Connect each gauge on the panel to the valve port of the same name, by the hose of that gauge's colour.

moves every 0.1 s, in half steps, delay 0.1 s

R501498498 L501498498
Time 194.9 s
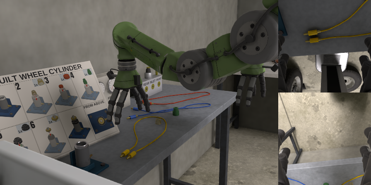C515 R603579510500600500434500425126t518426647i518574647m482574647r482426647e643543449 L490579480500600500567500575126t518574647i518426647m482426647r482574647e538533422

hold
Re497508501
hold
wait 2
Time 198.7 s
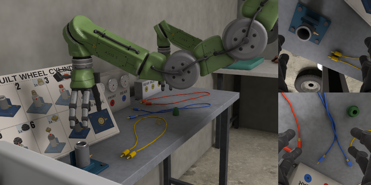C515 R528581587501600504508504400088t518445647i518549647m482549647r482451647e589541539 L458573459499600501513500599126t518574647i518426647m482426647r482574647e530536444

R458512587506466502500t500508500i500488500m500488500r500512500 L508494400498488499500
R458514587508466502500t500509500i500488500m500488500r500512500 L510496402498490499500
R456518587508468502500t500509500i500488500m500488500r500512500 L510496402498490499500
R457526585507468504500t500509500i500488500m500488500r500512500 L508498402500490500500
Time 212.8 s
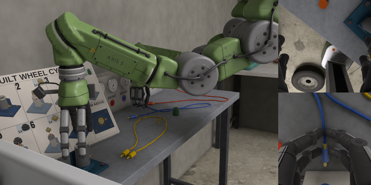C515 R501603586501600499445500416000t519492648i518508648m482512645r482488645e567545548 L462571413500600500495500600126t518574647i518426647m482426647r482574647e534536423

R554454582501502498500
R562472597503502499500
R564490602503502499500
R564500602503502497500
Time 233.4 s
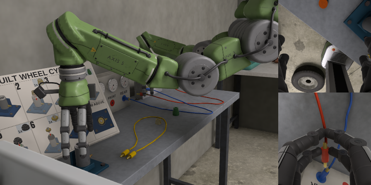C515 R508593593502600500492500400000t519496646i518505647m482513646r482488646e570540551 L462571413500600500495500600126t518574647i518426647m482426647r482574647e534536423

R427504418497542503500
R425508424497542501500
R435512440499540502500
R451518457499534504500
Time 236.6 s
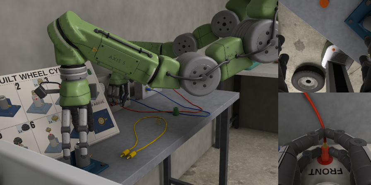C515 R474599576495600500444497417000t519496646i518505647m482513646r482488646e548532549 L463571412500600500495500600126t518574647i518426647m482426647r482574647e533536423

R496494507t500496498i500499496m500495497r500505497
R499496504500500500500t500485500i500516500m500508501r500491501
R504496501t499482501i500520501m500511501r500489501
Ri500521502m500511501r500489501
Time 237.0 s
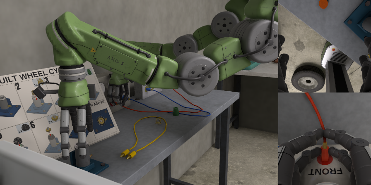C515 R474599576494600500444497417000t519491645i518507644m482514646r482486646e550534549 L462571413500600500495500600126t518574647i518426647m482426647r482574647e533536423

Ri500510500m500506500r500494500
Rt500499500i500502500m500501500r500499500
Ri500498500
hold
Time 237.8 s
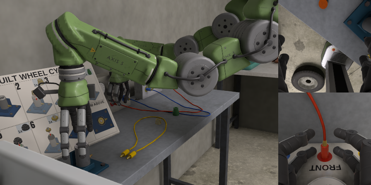C515 R475596575494600500445497417030t518477647i518523646m482523647r482477647e551534548 L462571413500600500495500600126t518574647i518426647m482426647r482574647e534536423

R524440424499476497500
R526448403501464498500
R526464391501454496500
R523476388499448496500
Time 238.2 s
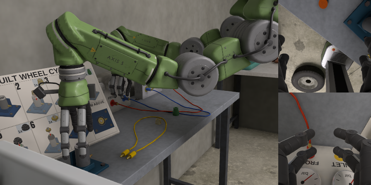C515 R479583560495600499460497408030t518477647i518523646m482523647r482477647e556536541 L462571413500600500495500600126t518574647i518426647m482426647r482574647e534536423

R521484385499446496500
R519490385499446496500
R519496385499444496500
R518500388499444496500
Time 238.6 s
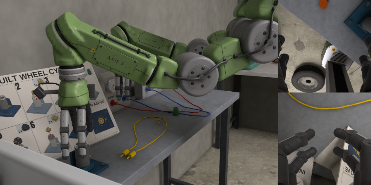C515 R483580535498600499498499400030t518477647i518523646m482523647r482477647e559537530 L462571413500600500495500600126t518574647i518426647m482426647r482574647e534536423

R516504388501446498500
R514508387501446498500
R514514387501446498500
R514518389501446498500
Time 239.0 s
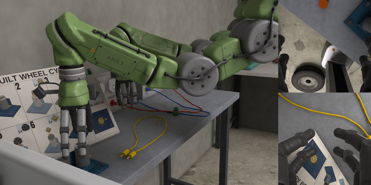C515 R486581510501600500539499408030t518477647i518523646m482523647r482477647e561536521 L462571413500600500495500600126t518574647i518426647m482426647r482574647e534536423

R513530391501446498500
R513540397500448500500
R511546419500454500500
R507544444500460500500
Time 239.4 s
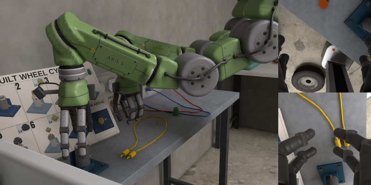C515 R489587486502600502572500431030t518477647i518523646m482523647r482477647e560536511 L462571413500600500495500600126t518574647i518426647m482426647r482574647e534536423

R504534468500470500500
R502524486499482502500
R501512496
hold
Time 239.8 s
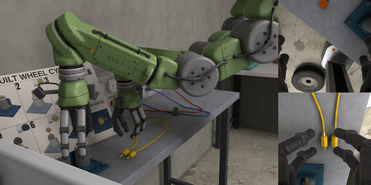C515 R489595477502600503586500449030t518477647i518523646m482523647r482477647e559537506 L462571413500600500495500600126t518574647i518426647m482426647r482574647e534536423

hold
hold
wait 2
R503498505
hold
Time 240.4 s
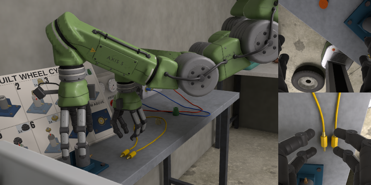C515 R489596477501600503586500450030t518477647i518523646m482523647r482477647e559537506 L462571413500600500495500600126t518574647i518426647m482426647r482574647e534536423

hold
hold
R499508504498498499500t500505500i500496500m500495500r500505500
R496522505
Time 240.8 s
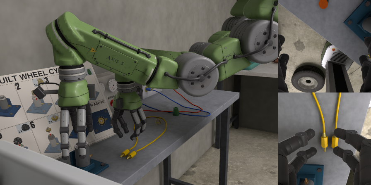C515 R489596478501600503586500450029t518477647i518523646m482523647r482477647e560538507 L462571413500600500495500600126t518574647i518426647m482426647r482574647e534536423

R494532506i500496500
R496536505499498502500t500503499i500496499m500495499r500504499
R499534502t500507498i500491497m500491497r500509497
R504530501t501500500i500499500m500499500r500501500
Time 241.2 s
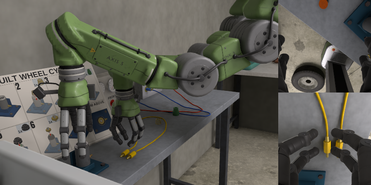C515 R488603479502600502587500451019t518483646i518518646m482517646r482483646e558538507 L462571413500600500495500600126t518574647i518426647m482426647r482574647e534536423

R504520501t500498501m500502501r500498501
R506512500
R507510498i500502501
R507510498t500503500i500499501m500497500r500502500
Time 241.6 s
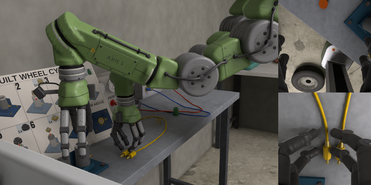C515 R488608478501600502587500451018t518482647i518517646m482517647r482483646e559540507 L462571413500600500495500600126t518574647i518426647m482426647r482574647e534536423

R506508500t500505500i500496501m500499500r500505500
R506506502t500505500i500495500m500501500
Rt500505500i500494500r500505500
Rt500505500i500494500r500499500
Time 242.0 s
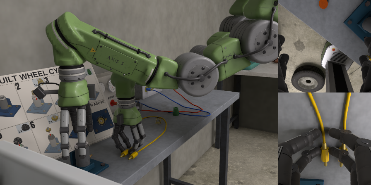C515 R489609478501600502587500451010t518487647i518514647m482515646r482486647e559540507 L462571413500600500495500600126t518574647i518426647m482426647r482574647e534536423

Rt500505500i500495500r500499500
R504502501t500505500i500494500
Rt500505500i500494500
Rt500506500i500494500
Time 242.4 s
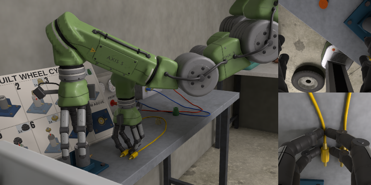C515 R489609478501600502587500451000t518492647i518508647m482515646r482485647e559540507 L462571413500600500495500600126t518574647i518426647m482426647r482574647e534536423

Rt500507499i500493499
Rt500507497i500490496m500495499r500508498
Rt500517491i500476487m500481493r500522491
Rt500525485i500465477m500469484r500533482
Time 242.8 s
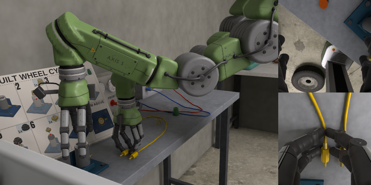C515 R489609478501600502587500451000t518494648i518508649m482515646r482486647e559540507 L462571413500600500495500600126t518574647i518426647m482426647r482574647e534536423

Rt500527483i500461473m500467481r500535479
Ri500462474
hold
R503498503
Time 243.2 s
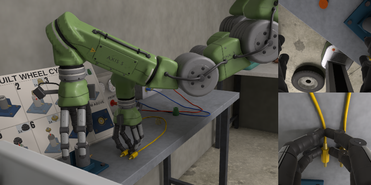C515 R489609478501600502587500451000t518494648i518506648m482513645r482488646e559540507 L462571413500600500495500600126t518574647i518426647m482426647r482574647e534536423

R503488503
R503472503500502500500
R505448504497506501500
R508426509495514503500
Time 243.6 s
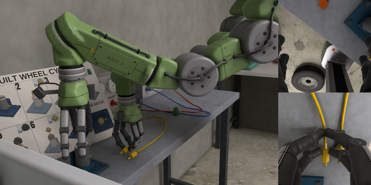C515 R489605478501600502587500450000t518494648i518506648m482513645r482488646e560540507 L462571413500600500495500600126t518574647i518426647m482426647r482574647e534536423

R514402521494528505500
R521384534492540506500
R528382544489550507500
R533390556491556510500
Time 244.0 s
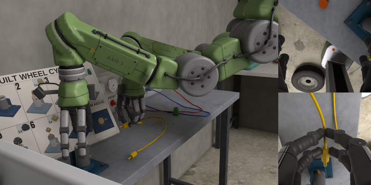C515 R492584483496600496573500431000t518494648i518506648m482513645r482488646e564539511 L462571413500600500495500600126t518574647i518426647m482426647r482574647e534536423

R535398568492558512500
R539406575492558512500
R541416582494558513500
R543426589496558513500
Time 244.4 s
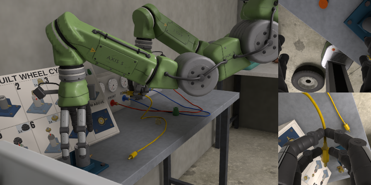C515 R499562498483598493538500407000t518494648i518506648m482513645r482488646e574538518 L462571413500600500495500600126t518574647i518426647m482426647r482574647e534536423

R543434595498552512500
R542442595500544508500
R532458573500532506500
R520476544501518504500
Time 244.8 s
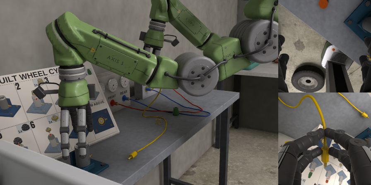C515 R507549517473596499503499400000t518494648i518506648m482513645r482488646e585535524 L462571413500600500495500600126t518574647i518426647m482426647r482574647e533536423

R508490521502508501500
R504498508
hold
hold
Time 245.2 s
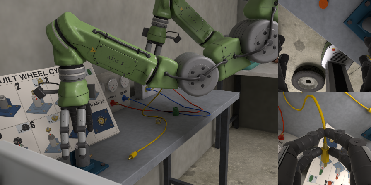C515 R509547521472596501497500400000t518494648i518506648m482513645r482488646e588534525 L462571413500600500495500600126t518574647i518426647m482426647r482574647e533536423

hold
hold
R504500501
hold
hold
